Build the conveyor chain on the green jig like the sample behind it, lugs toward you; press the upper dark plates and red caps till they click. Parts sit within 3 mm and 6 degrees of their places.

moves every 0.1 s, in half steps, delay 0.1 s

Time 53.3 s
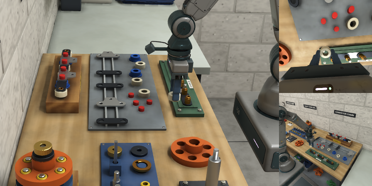C526 R540663573500600500492500600036e597540578

R525494529
R511498514
R503500505
hold
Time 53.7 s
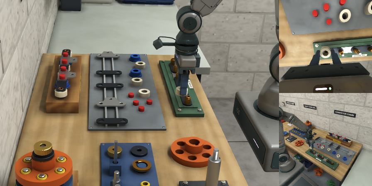C526 R544662578500600500492500600036e603539578

hold
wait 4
R508502500
R519504502
R525504502
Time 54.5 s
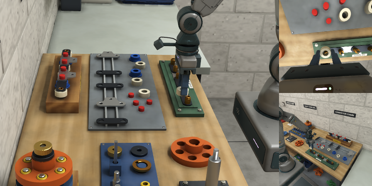C526 R545663579500600500492500600036e603539578

R525504502
R515506501
R508508500
R502510500
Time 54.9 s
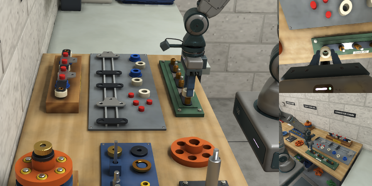C526 R550664579500600500492500600036e606538577

R500510500
R500512500
R500514500
R500516500
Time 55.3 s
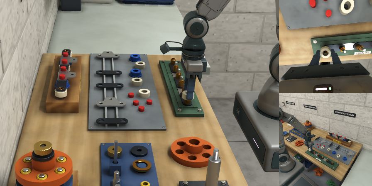C526 R550666579500600500492500600036e604538578

R500518500
R500518500
R502516500
hold
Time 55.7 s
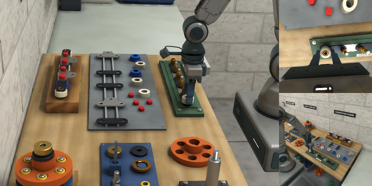C526 R550670579500600500492500600036e600539579

R500502500
hold
hold
R500500500500500500510
hold
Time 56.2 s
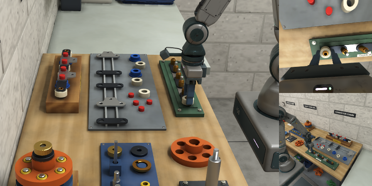C526 R550671579500600500492500600036e599540579

hold
hold
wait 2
R499482502
R494464508500500500508
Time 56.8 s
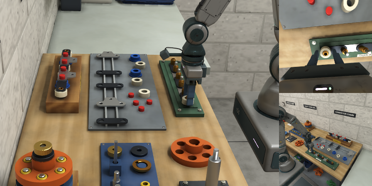C526 R550670579500600500492500600046e599540579

R481452525
R466452549
R446464577
R434480594
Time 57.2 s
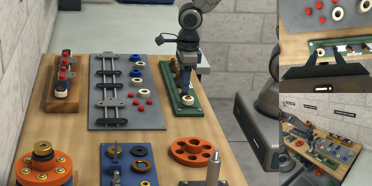C526 R544660586500600500492500600054e605538579

R428496602
R428508603
R428518603
R426524604
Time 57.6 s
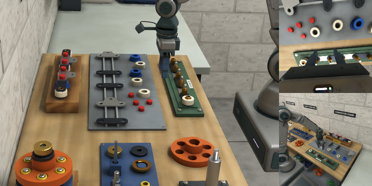C526 R529660608500600500492500600054e593542588

R428526602
R431528597
R441526582e450546557
R456522564
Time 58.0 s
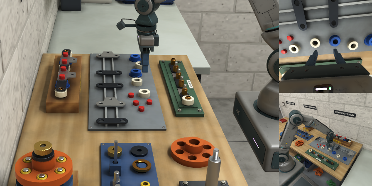C526 R513666629501600500492500600054e578552600

R474514539
R485506516
R493500504
hold
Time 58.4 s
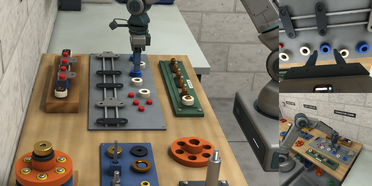C526 R507668636500600500492500600054e572558607

hold
hold
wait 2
R500510500
R500518498
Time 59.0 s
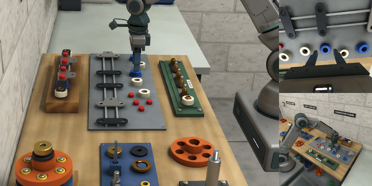C526 R507668636500600500492500600054e572558607

R500524498
R500522500
R500516500
R500510500
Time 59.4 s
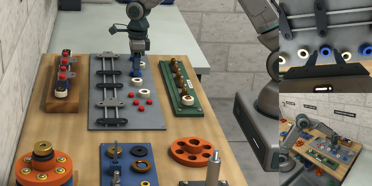C526 R507673636500600500492500600054e570559608

hold
hold
R500500500500500500460
R500500500500500500460
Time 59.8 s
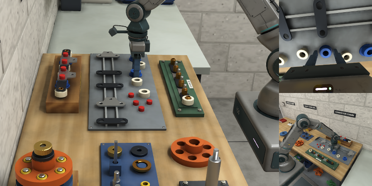C526 R507674636500600500492500600054e569560608

R500500500500500500460
R500500500500500500490
R500500500500500500490
R500500500500500500490
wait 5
R500488500
R505478495
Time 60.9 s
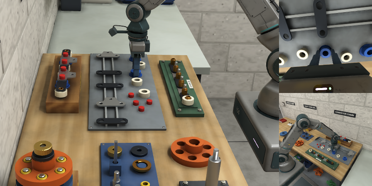C526 R507674636500600500492500600036e569560608

R519470477
R534468455
R554468432
R568470414
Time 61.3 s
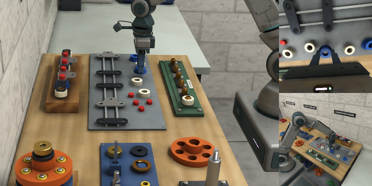C526 R513667630500600500492500600036e574555604

R575472408
R577476408
R575480408
R571482411
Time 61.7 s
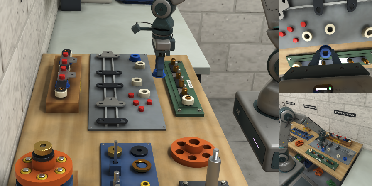C526 R529662610500600500492499600036e589544592

R560486424
R546490442
R527494465498500499500
R513496485
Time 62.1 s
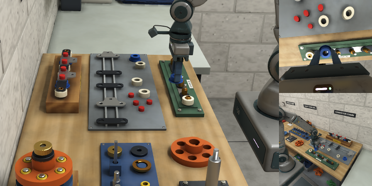C526 R541659595500600500492500600036e601539582

hold
R500500498
hold
hold
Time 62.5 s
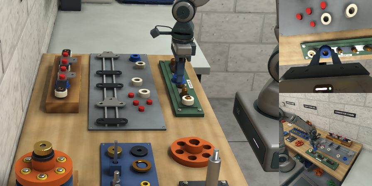C526 R542659594500600500492500600036e603539582

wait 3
R511502502
R521504503
R527504502
R527506502
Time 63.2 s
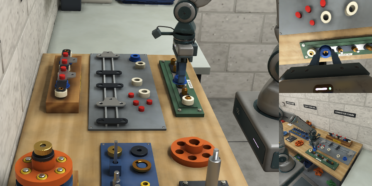C526 R544659595500600500492500600036e604538581

R517506502
R509508502
R504512501
R502516500
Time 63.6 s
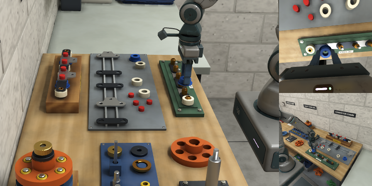C526 R548661595500600500492500600036e606538581

R500518500
R500518500
R500518500
R500518500
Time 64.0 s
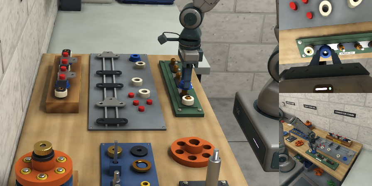C526 R548665595500600500492500600036e603539582

R500518500
R500518500
R500518500
R500514500
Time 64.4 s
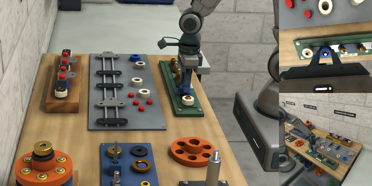C526 R548669595500600500492500600036e600540584

R500508500
hold
hold
R500500500500500500510
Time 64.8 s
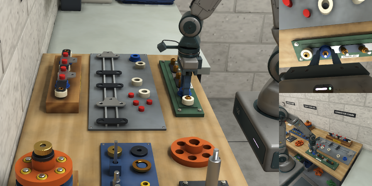C526 R548671595500600500492500600036e598540584

hold
hold
hold
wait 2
R498486500
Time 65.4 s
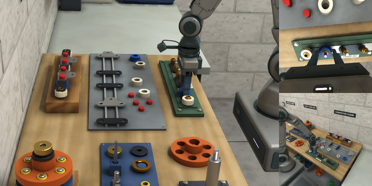C526 R548671595500600500492500600046e598540584

R494470499
R477468499
R453476501500500500508
R429490503
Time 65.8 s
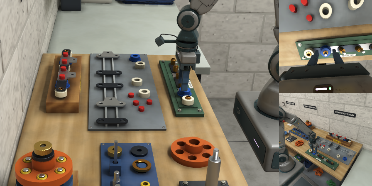C526 R545665595500600500492500600046e600539583

R412500502
R406508502
R408514501
R422516500
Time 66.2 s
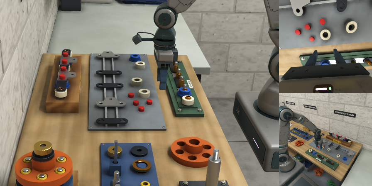C526 R526665595501600500492501600054e589543586

R440516500
R465510500
R484504502
R494500501
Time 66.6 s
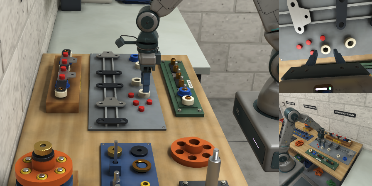C526 R515668595501600500492501600054e578549588

hold
hold
hold
hold
R500508500
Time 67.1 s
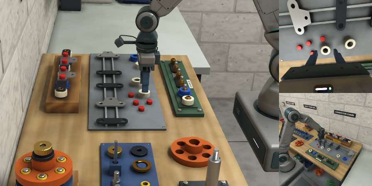C526 R515668595500600500492500600054e577549588

R502518500
R502524500
R500522500
R500516500
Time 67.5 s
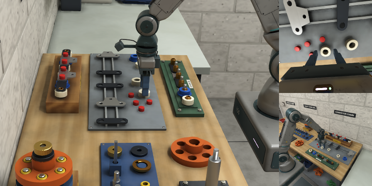C526 R515672595500600500492501600054e576550589

R502510500
hold
R500502500
R500500500500500500460
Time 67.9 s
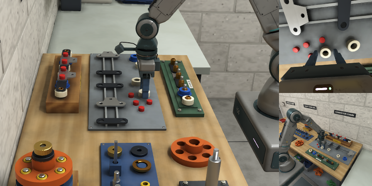C526 R515674595500600500492500600054e574551589

R500500500500500500460
R500500500500500500463
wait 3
R500490500
R507478503
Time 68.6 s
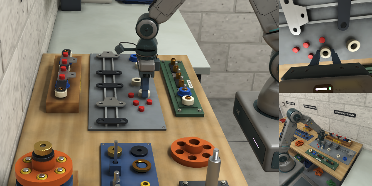C526 R515674595500600500492501600036e574551589

R528466516
R554460530
R579458545
R595460553
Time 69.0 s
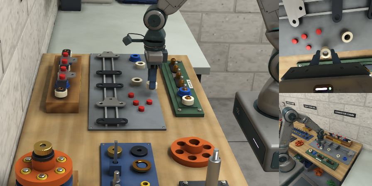C526 R523666599500600499492501600036e582547589

R590466550
R571472539
R542482523
R519492512
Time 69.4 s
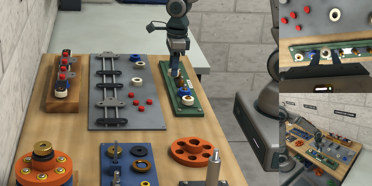C526 R540660609500600499492500600036e598541587

R505498505
hold
R500500500
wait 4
R508502500
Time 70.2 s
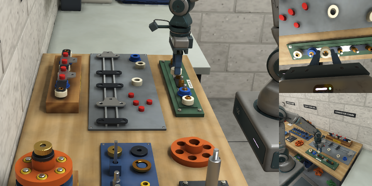C526 R541659610500600500492500600036e600540587

R518504500
R523504501
R523506503
R517506502
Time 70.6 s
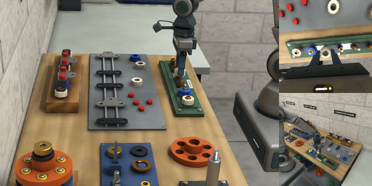C526 R545660610500600500492500600036e602539586

R508508500
R502512500
R500516500
R500518500
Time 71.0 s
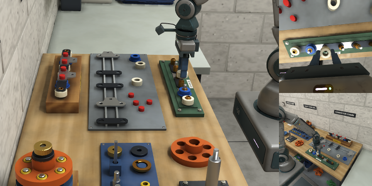C526 R547662610500600500492500600036e602539586

R500518500
R500518500
R500518500
R500518500
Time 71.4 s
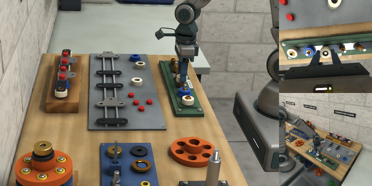C526 R547666610500600500492500600036e599540588

R500518500
R500518500
R500514500
R500508500
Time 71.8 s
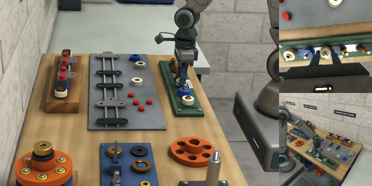C526 R547670610500600500492500600036e596542590

hold
hold
R500502500500500500510
hold
hold
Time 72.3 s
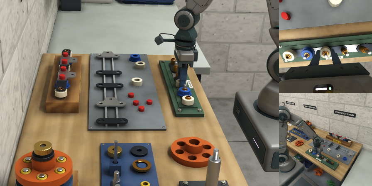C526 R547671610500600500492500600042e595542590

hold
hold
hold
R498484500
R494468501
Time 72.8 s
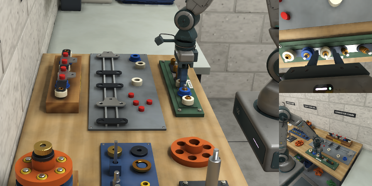C526 R547671610500600500492500600046e595542590

R475468506
R447476511500500500508
R419490515
R401500517e440528533
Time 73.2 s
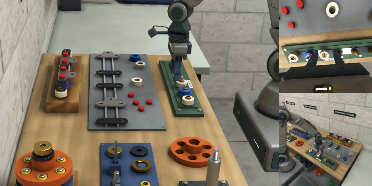C526 R539664612500600500492500600054e596542589

R394508519
R396514521
R411516515
R431514510
